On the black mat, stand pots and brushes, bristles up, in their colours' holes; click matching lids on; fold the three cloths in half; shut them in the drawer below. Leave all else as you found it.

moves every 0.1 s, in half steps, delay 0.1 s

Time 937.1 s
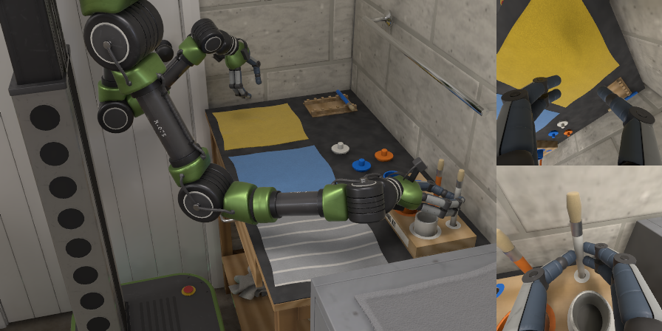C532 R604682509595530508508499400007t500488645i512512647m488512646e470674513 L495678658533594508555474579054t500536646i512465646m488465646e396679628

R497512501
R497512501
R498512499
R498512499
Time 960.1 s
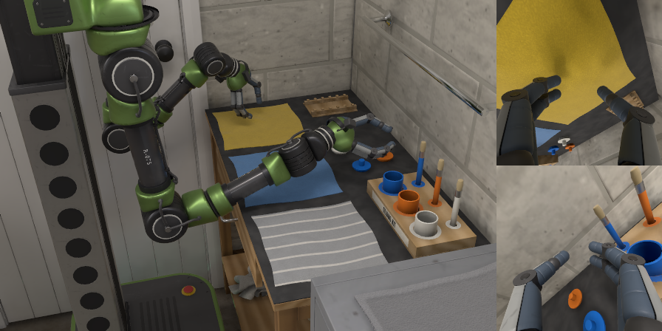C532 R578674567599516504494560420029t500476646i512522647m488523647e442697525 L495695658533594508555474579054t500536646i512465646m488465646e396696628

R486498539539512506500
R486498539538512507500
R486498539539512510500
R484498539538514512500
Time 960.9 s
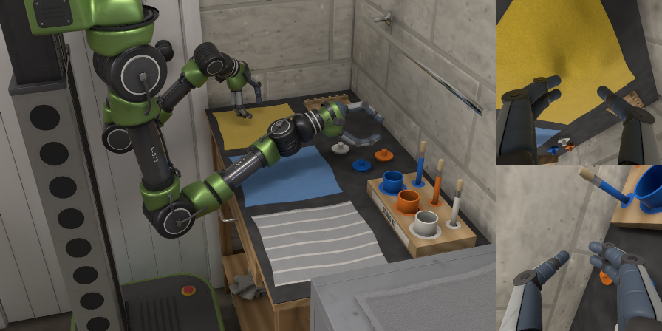C532 R574674580596528498474587457029t500476646i512522647m488523647e445697528 L495695658533594508555474579054t500536646i512465646m488465646e396696628

R482504533533514520500
R482502533532514522500
R482504533531514524500
R482504532530514526500
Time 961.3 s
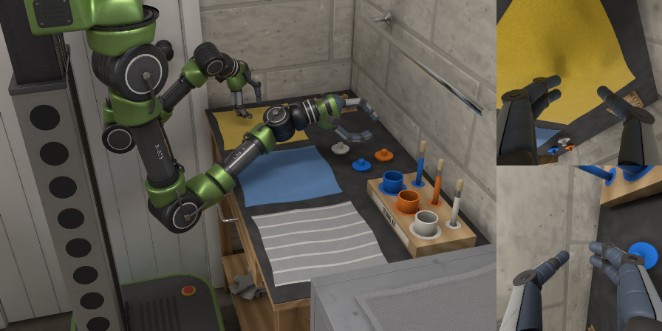C532 R571675586592540497461589477029t500476646i512522647m488523647e448696532 L495695658533594508555474579054t500536646i512465646m488465646e396696628

R482506532530514528500
R482506532529514530500
R481508529527514529500
R481508529524514530500
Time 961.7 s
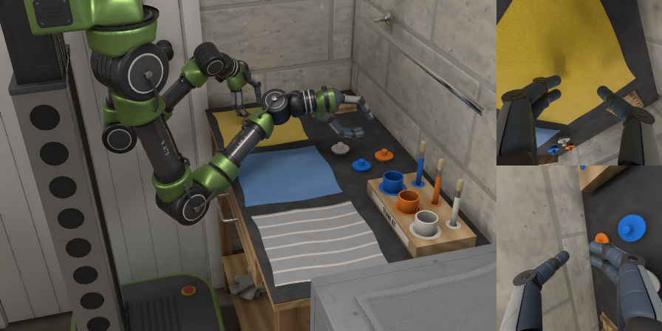C532 R568677592583556498444583499029t500476646i512522647m488523647e453695539 L495695658533594508555474579054t500536646i512465646m488465646e396696628

R482508527524514532500
R482508527523514533500
R482508527522514535500
R483510525519512536500
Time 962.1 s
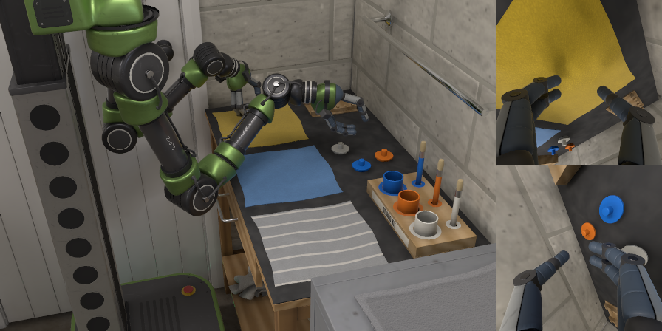C532 R565679596572569500432572513029t500476646i512522647m488523647e457693544 L495695658533594508555474579054t500536646i512465646m488465646e396696628

R483512525518512536500
R484514523515512537500
R484514522512512538500
R485514520512512540500
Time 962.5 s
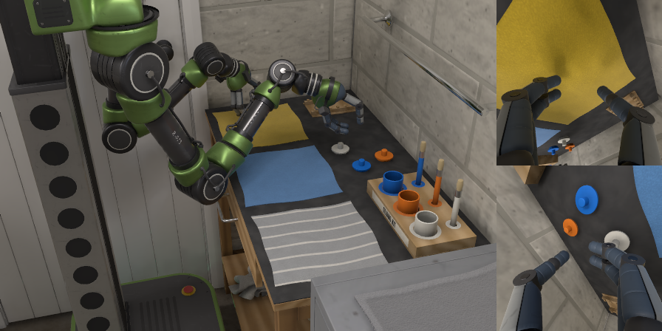C532 R562682601556583503420554525029t500476646i512522647m488523647e463690550 L495695658533594508555474579054t500536646i512465646m488465646e396696628

R487514521509512541500
R488514519507512540500
R489514517503512540500
R488516512500510541500
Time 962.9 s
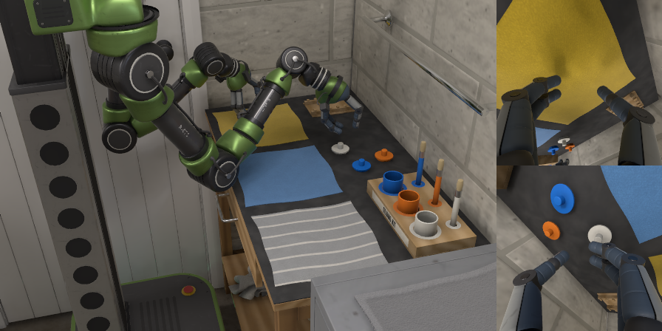C532 R559685605536593504411533533029t500476646i512522647m488523647e470685556 L495695658533594508555474579054t500536646i512465646m488465646e396696628

R489518511500510541500
R492518510498510540500
R492520510496510540500
R493532506496508531500
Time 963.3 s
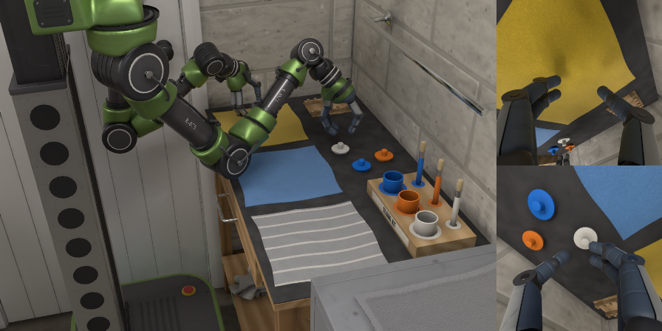C532 R557688607513599502408511538029t500476646i512522647m488523647e478679561 L495695658533594508555474579054t500536646i512465646m488465646e396696628

R495548502495504522500
R496550500
R498540499500500504500
R498528499
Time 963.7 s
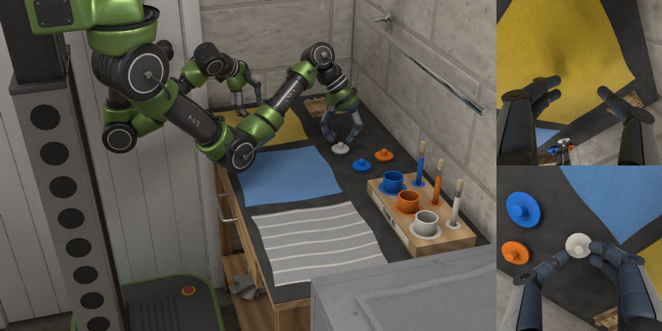C532 R556696608500600499409500541029t500476646i512522647m488523647e482676563 L495695658533594508555474579054t500536646i512465646m488465646e396696628

R498520499
hold
hold
hold
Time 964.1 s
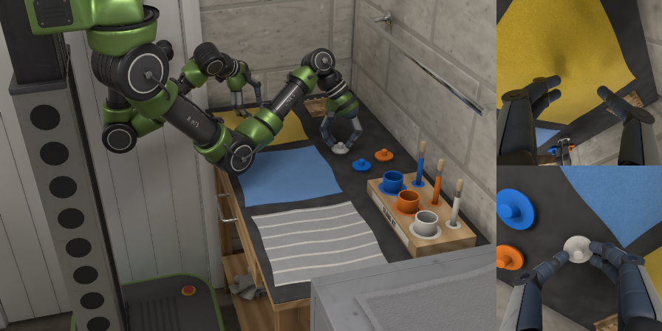C532 R556699608500600500409500541029t500476646i512522647m488523647e481677562 L495695658533594508555474579054t500536646i512465646m488465646e396696628

hold
hold
hold
R499500497
R500500496
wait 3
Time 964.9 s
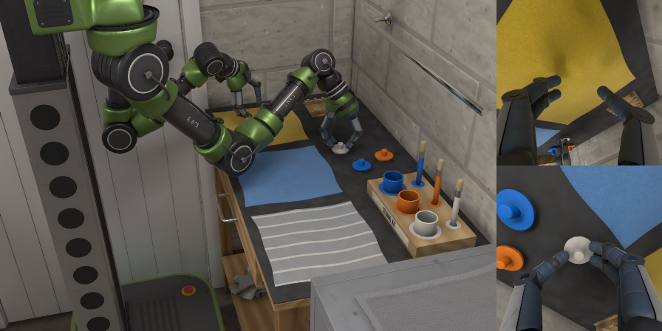C532 R556700607500600500409500541029t500476646i512522647m488523647e480677562 L495695658533594508555474579054t500536646i512465646m488465646e396696628

R502500496t500505500i500494500m500496500
R504504495t500506500m500495500
R504504495i500494500
Rt500506500i500493499m500495500
R501500498t500506500m500495500
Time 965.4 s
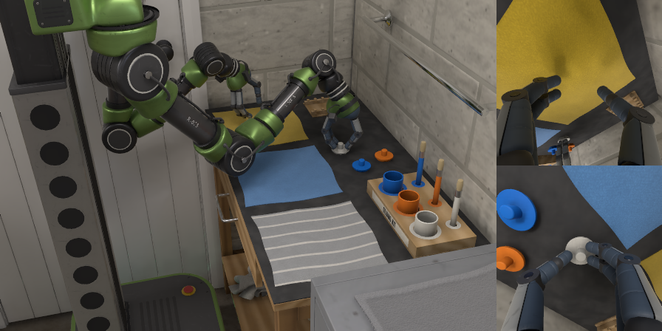C532 R557700607500600500409500541019t500481646i512517647m488518647e481677562 L495695658533594508555474579054t500536646i512465646m488465646e396696628

R501500498t500506500i500494500m500495500
Rt500506500i500495500m500495500
Rt500506500i500498500m500495500
Rt500506500i500500499m500499500
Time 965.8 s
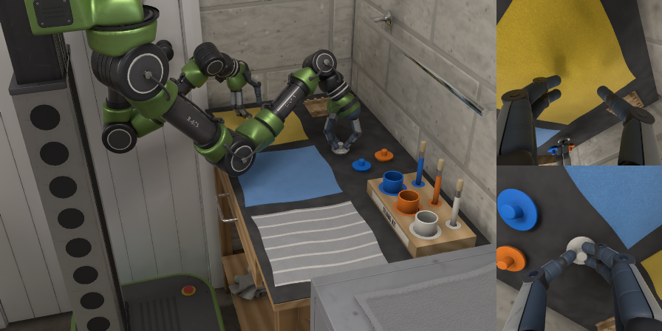C532 R557700607500600500409500541008t500488646i512512647m488514647e481677562 L495695658533594508555474579054t500536646i512465646m488465646e396696628

Rt500503499i500496499m500497499
Rt500507496i500492497m500493497
Rt500511493i500488495m500489495
Rt500512493m500488495
Rt500512494i500490496
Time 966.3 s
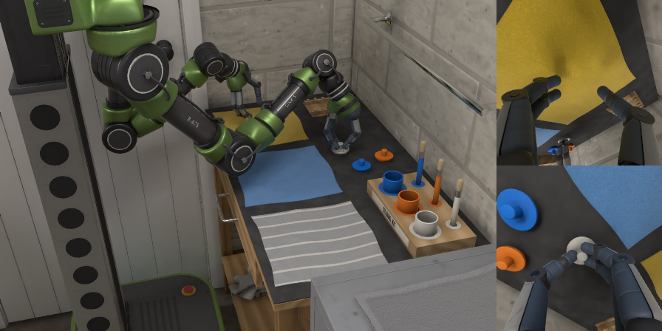C532 R557700607500600500409500541004t500490645i512510646m488513647e481677562 L495695658533594508555474579054t500536646i512465646m488465646e396696628

Rt500512495i500491497m500490496
hold
hold
R499476497
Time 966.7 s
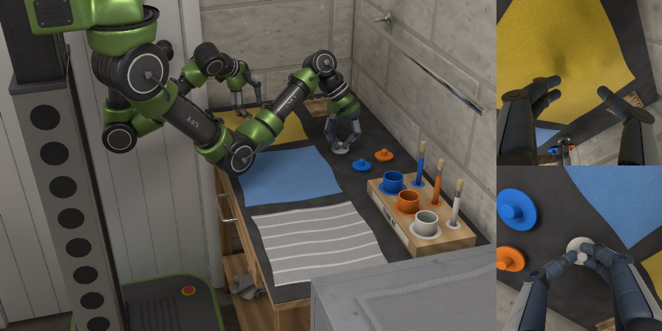C532 R557700607500600500409500541004t500490645i512509646m488512646e481677562 L495695658533594508555474579054t500536646i512465646m488465646e396696628

R499454491
R506428476500504500500
R512420457500506500500
R521428431500510500500
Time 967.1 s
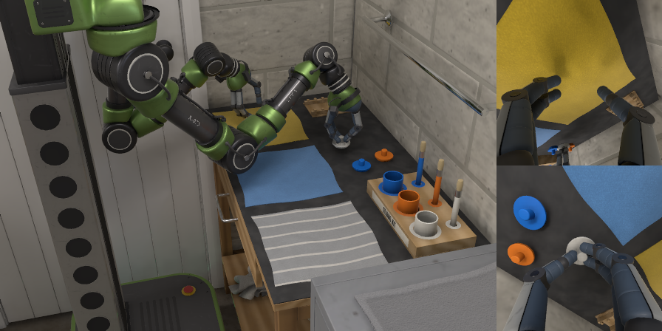C532 R558691604500600500409500542004t500490645i512509646m488512646e484675562 L495695658533594508555474579054t500536646i512465646m488465646e396696628

R526448407500514500500
R532462392500516500500
R534468388500518500500
R535470387500518500500
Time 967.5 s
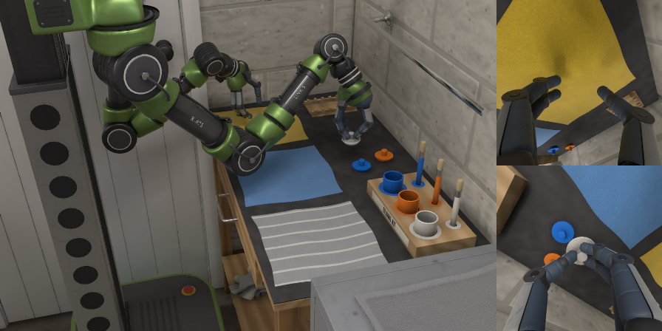C532 R563683590500600500413500549004t500490645i512509646m488512646e487675558 L495695658533594508555474579054t500536646i512465646m488465646e396696628

R533470386498518499500
R533472386498516499500
R533472386498516499500
R533480386
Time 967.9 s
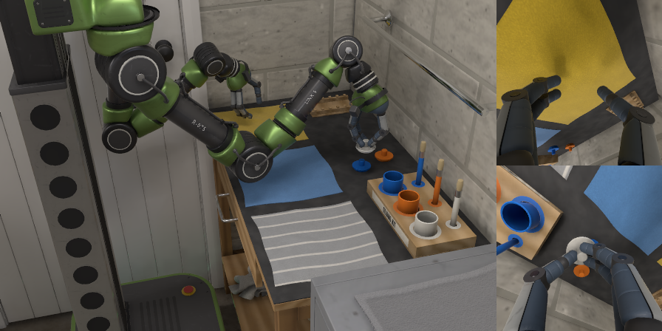C532 R570678568500600500419500558004t500490645i512509646m488512646e493675549 L495695658533594508555474579054t500536646i512465646m488465646e396696628

R531486385500506500500
R530494382
R530496382
R530498382
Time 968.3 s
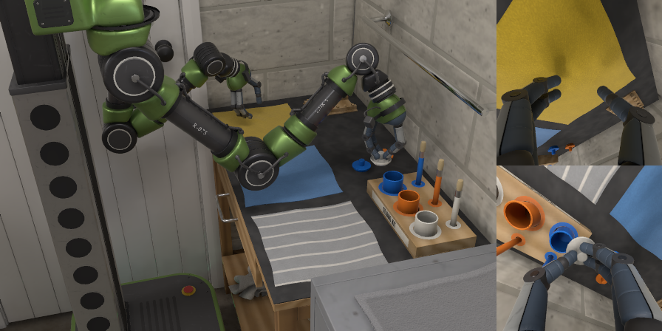C532 R575677548500600500420500560004t500490645i512509646m488512646e496674540 L495695658533594508555474579054t500536646i512465646m488465646e396696628

R529496384
R530496382
R530496382
R532498383
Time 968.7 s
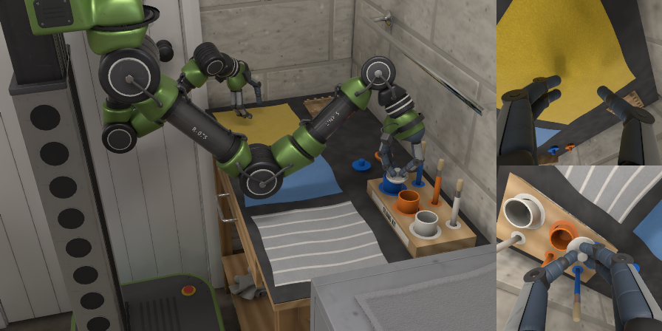C532 R581676528500600500420500560001t500491644i512507645m488513646e499673531 L495695658533594508555474579054t500536646i512465646m488465646e396696628

R534502388t500510496i500495498m500489496
R536506398i500498499m500487495
R535512411
R528520434
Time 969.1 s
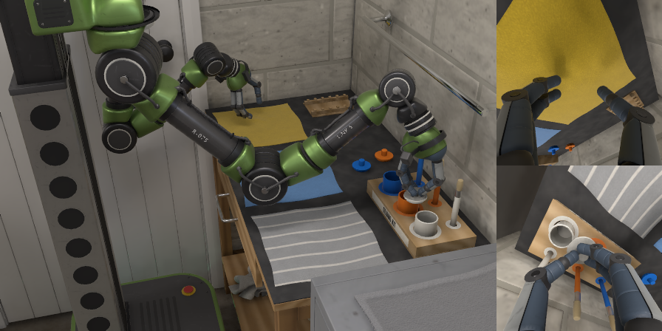C532 R587678510500600500420500560001t500492644i512505645m488514647e502671522 L495695658533594508555474579054t500536646i512465646m488465646e396696628

R519524456
R509518478
R502508490
hold
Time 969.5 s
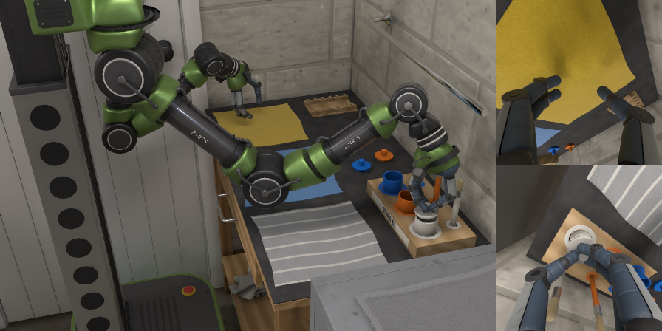C532 R590681504500600500420500560001t500492644i512505645m488514647e503671519 L495695658533594508555474579054t500536646i512465646m488465646e396696628

hold
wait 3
R498498504
Rt500509496i500499500
hold
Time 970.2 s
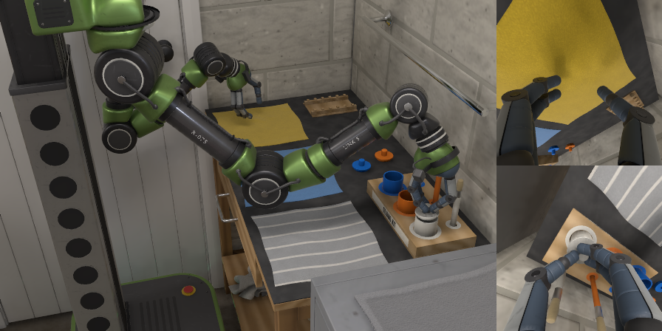C532 R590681504500600500420500560001t500492644i512505645m488514647e503671519 L495695658533594508555474579054t500536646i512465646m488465646e396696628

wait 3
R499500502
R499502502
R499504502m500486494
R497506501
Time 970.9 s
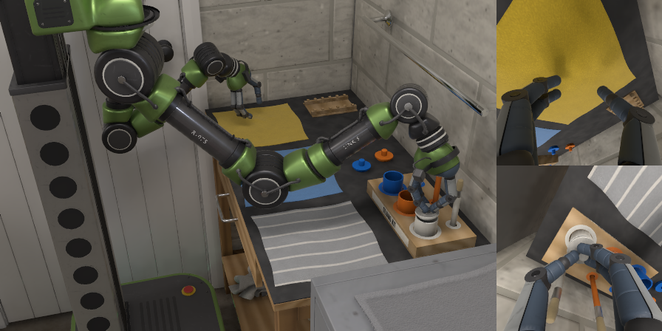C532 R590681505500600500420500560001t500492644i512505645m488514647e503671520 L495695658533594508555474579054t500536646i512465646m488465646e396696628

R497506501
R497508501
R497508501
R497508501
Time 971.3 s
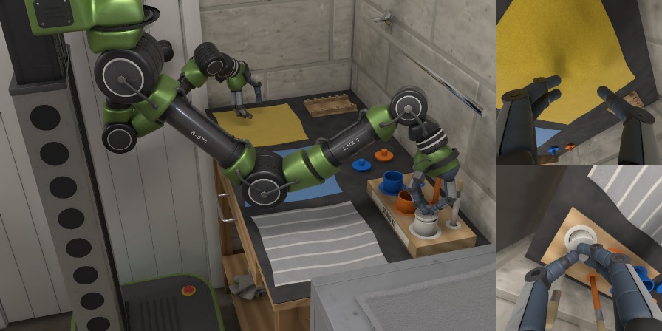C532 R590683505500600500420500560001t500492644i512505645m488514647e502671520 L495695658533594508555474579054t500536646i512465646m488465646e396696628

R497506501
R497504501
R498506499i500500501m500485493
R498508499
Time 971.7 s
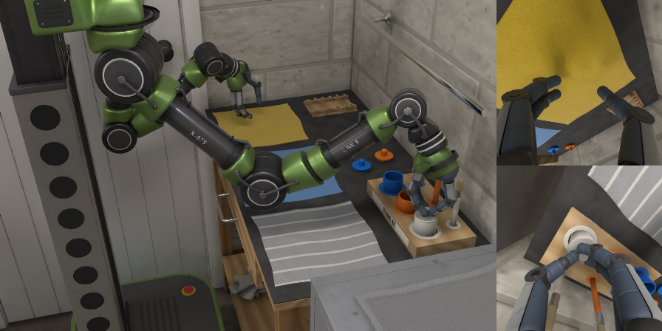C532 R590684505500600500420500560000t500492644i512505645m488513647e501672520 L495695658533594508555474579054t500536646i512465646m488465646e396696628

hold
R497498501
hold
hold
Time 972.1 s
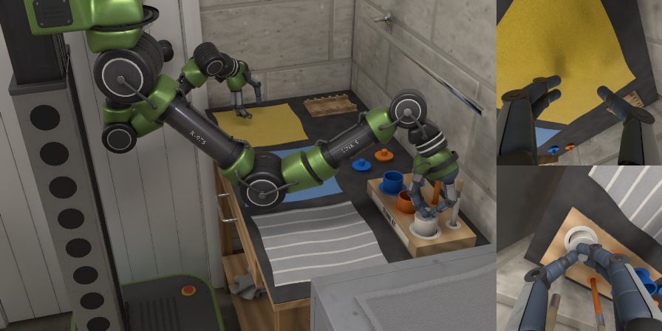C532 R590684504500600500420500560000t500491644i512505645m488513646e501672520 L495695658533594508555474579054t500536646i512465646m488465646e396696628

hold
hold
hold
R498502499
R500506500
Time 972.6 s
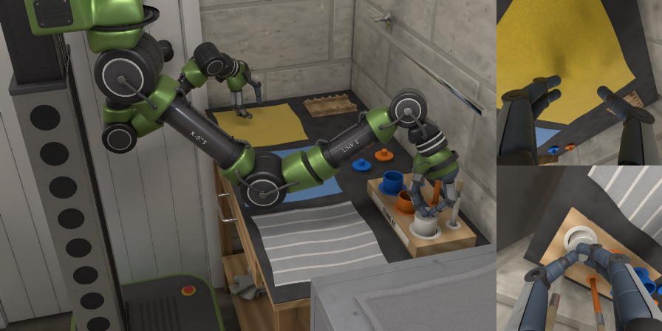C532 R590684505500600500420500560000t500491644i512505645m488513646e502672520 L495695658533594508555474579054t500536646i512465646m488465646e396696628

R500512500
R500516500
R497518501
R497520501
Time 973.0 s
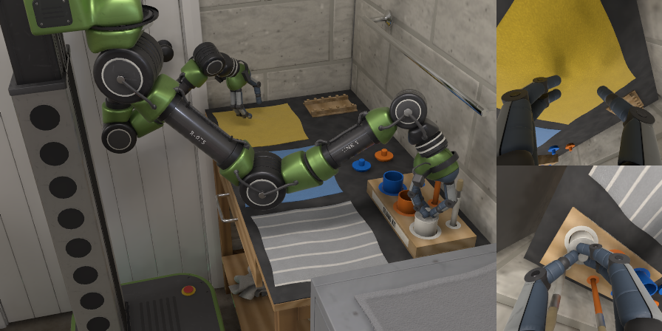C532 R591685504501600500420501560000t500491644i512504645m488513646e501672520 L494695658533594508555474579054t500536646i512465646m488465646e396696628

Rt500509496i500502501
R498520499
R498522499
Rt500511495i500496498m500490497
hold
hold
R497522501
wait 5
R498518499
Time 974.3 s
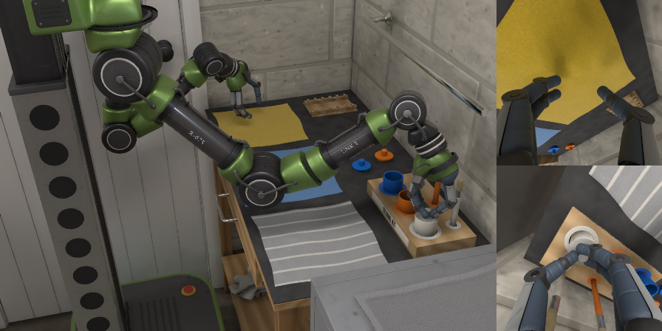C532 R591685504501600500420501560000t500492644i512504644m488513646e501672519 L494695658533594508555474579054t500536646i512465646m488465646e396696628

R497514501
R497508501
R497504501499500502500
R497500501
R497498501
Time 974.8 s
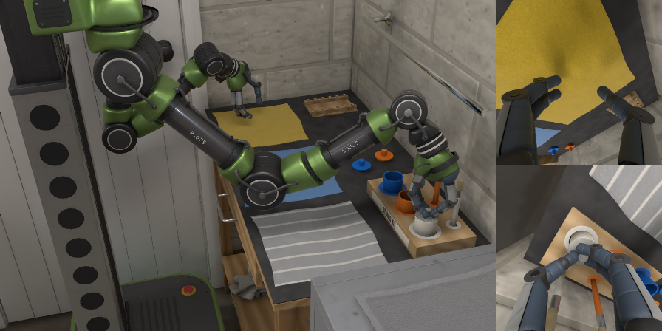C532 R591685504500600500420500561000t500492644i512504644m488513646e502672520 L495695658533594508555474579054t500536646i512465646m488465646e397696628

R497498501
hold
hold
R498496499
R498492499
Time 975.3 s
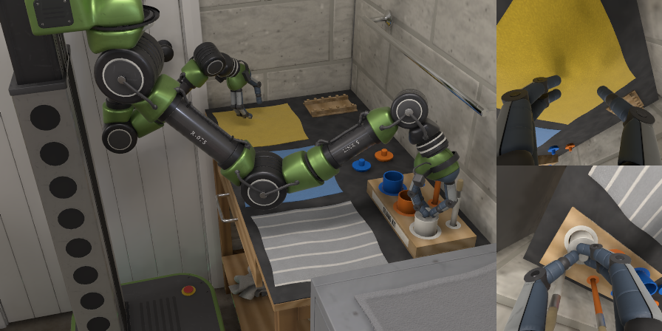C532 R591684505500600500420500560000t500492644i512505645m488514646e502671520 L495695658533594508555474579054t500536646i512465646m488465646e396696628

R498488499
R498486499
hold
hold
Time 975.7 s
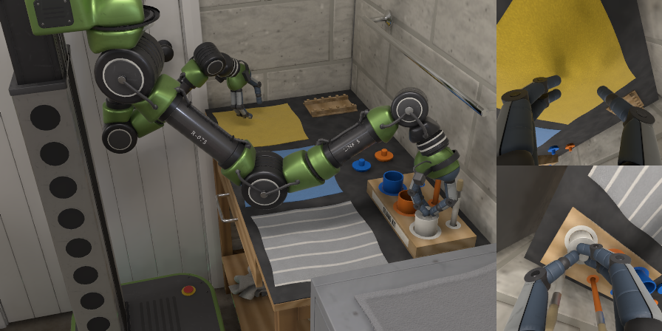C532 R591683504500600500420500560000t500492644i512505645m488514646e502671520 L495695658533594508555474579054t500536646i512465646m488465646e396696628

hold
hold
R497502501
R497506501
R497508501t500509496i500495497m500487495
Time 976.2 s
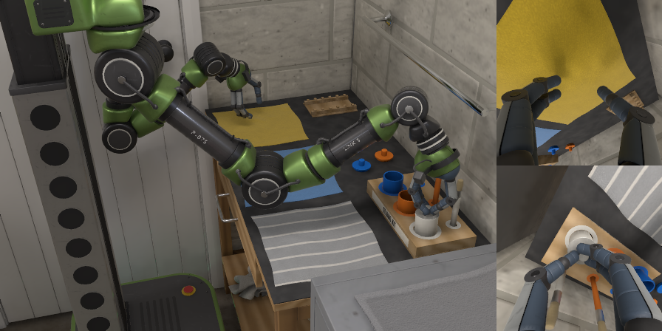C532 R591683504500600500420500560000t500492644i512505645m488514646e502671520 L495695658533594508555474579054t500536646i512465646m488465646e396696628

R497508501
hold
hold
hold
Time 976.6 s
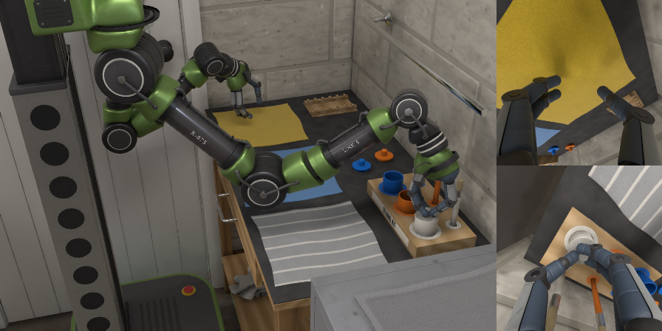C532 R590684504500600500420500560000t500492644i512505644m488514646e502671520 L495695658533594508555474579054t500536646i512465646m488465646e396696628

hold
hold
R498500499
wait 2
Rt500505498i500498499m500494498
Rt500501500i500499500m500499500
Rt500498500i500502500m500502500
Rt500497500i500503500m500503500
R499502502t500496500i500504500m500504500
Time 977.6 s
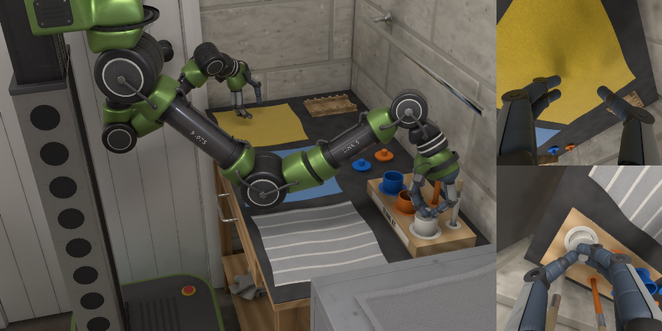C532 R590684504500600500420500561004t500490644i512505644m488516647e502671520 L495695658533594508555474579054t500536646i512465646m488465646e396696628

Rt500490500i500512501m500508500
Rt500488501i500518503m500510500
R497498501t500489501i500519503m500510500
Rt500494501i500511502
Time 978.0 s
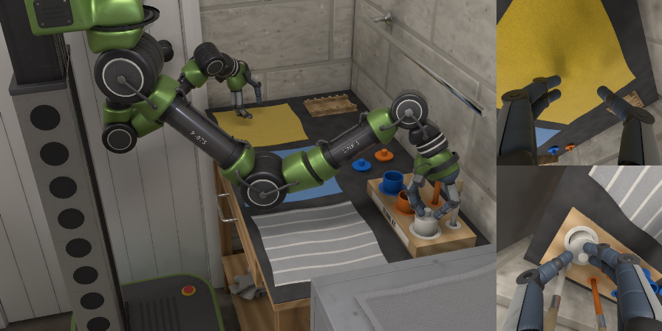C532 R591685505500600500420500560027t500479645i512520646m488525646e502672520 L495695658533594508555474579054t500536646i512465646m488465646e396696628

Rt500498500i500502500
Ri500498500m500499500
Rm500495500
Rm500494500
hold
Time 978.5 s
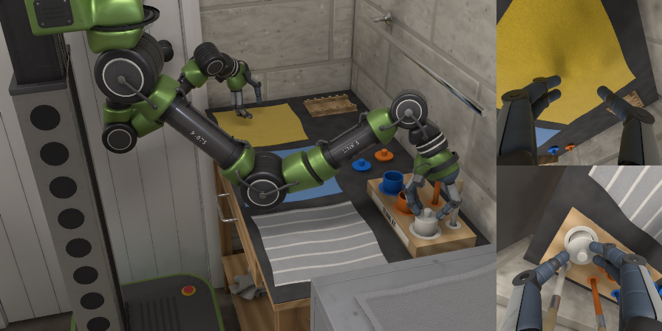C532 R591685504500600500420500560030t500477645i512522646m488526646e502672520 L495695658533594508555474579054t500536646i512465646m488465646e396696628

hold
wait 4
R498496499
hold
hold
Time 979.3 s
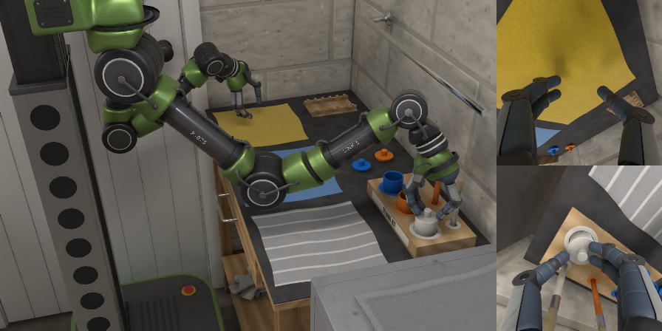C532 R591684504500600500420500560028t500477645i512522646m488522646e502671520 L495695658533594508555474579054t500536646i512465646m488465646e396696628

hold
R496476500
R493454506
R485446531500496500500
R474452563500490500500
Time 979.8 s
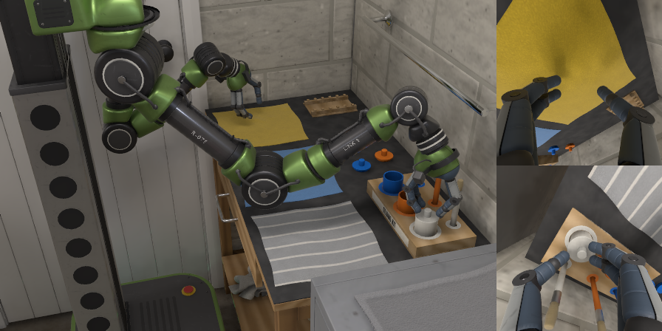C532 R590681504500600500420500561028t500477645i512522646m488522646e503671520 L495695658533594508555474579054t500536646i512465646m488465646e396696628

R466470592500484500500
R461488607500482500500
R460500616500480500500
R459504617500480500500
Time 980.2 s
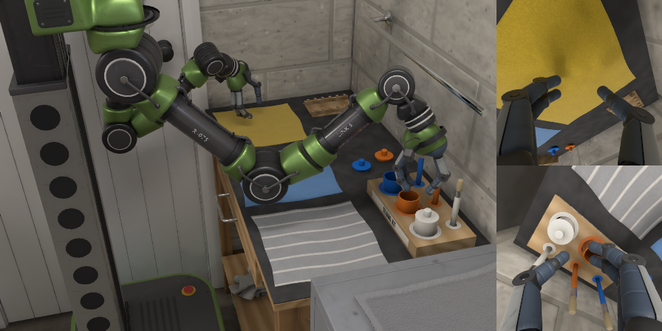C532 R586676518500600500416501554028t500477645i512522646m488522646e502672525 L495695658533594508555474579054t500536646i512465646m488465646e396696628

R459504617500480500500
R459504617502482501500
R459504617502482501500
R461504618501482503500
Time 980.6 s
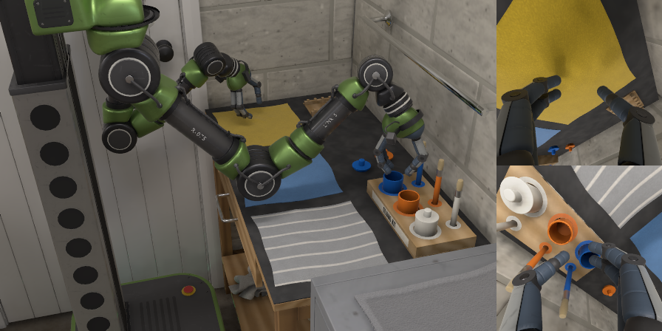C532 R578677540501600500410501543028t500477645i512522646m488522646e496676536 L495695658533594508555474579054t500536646i512465646m488465646e396696628

R468510617499482502500
R479514617500486500500
R494524617500490500500
R507530616
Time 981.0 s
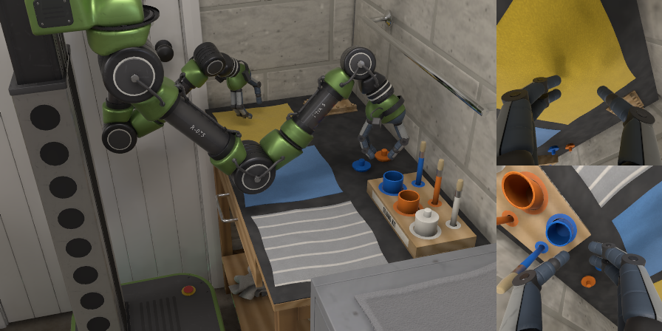C532 R573679560500600499406500534028t500477645i512522646m488522646e493676545 L495695658533594508555474579054t500536646i512465646m488465646e396696628

R519536614
R524540612
R532544609
R538548601
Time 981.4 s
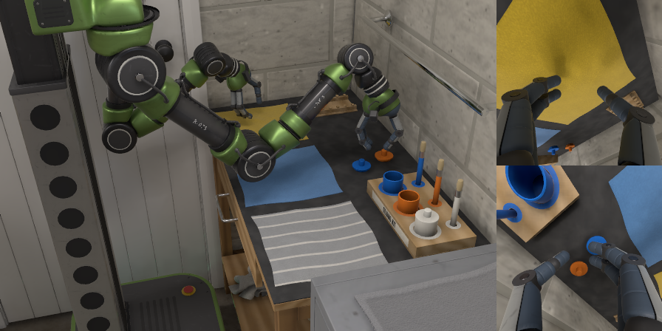C532 R576684578499600499406500533028t500477645i512522646m488522646e494673551 L495695658533594508555474579054t500536646i512465646m488465646e396696628

R543552583
R542554565
R531548539
R516538518
